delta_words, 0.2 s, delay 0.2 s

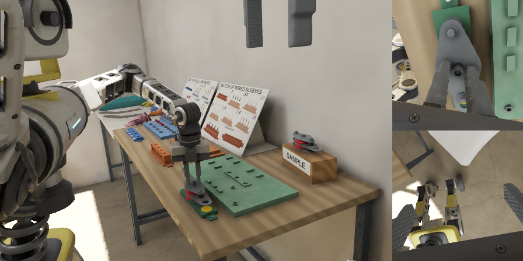R 89 -2 362, 0 100 0, 18 0 -98, 110. L -43 397 850, -1 100 1, 100 1 3, 20. Base. Camera 1308, -2 27 96, 100 9 0

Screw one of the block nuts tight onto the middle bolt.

R right 0 L up 1 ccw 55 B500500500
